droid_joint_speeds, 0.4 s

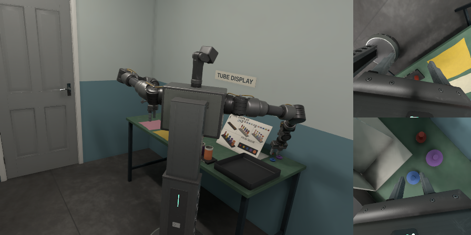R joints 80 69 -118 77 -29 8 -97, 526 -582 868, 38 14 -92, 35 -94 0, 40. L joints 111 59 -119 120 -75 4 59, 431 400 1032, 0 0 -100, 100 1 0, 88. Torso joints 824. Base. Camera -1347 -240 1636, 93 23 -30, 26 -96 7

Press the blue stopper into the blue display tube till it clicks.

[-0.09, -0.05, 0.00, -0.06, 0.08, 0.01, 0.01, 0.64, 0.00, 0.00, 0.00, 0.00, 0.00, 0.00, 0.00, 0.20, 0.000, 0.000, 0.000, 0.000]
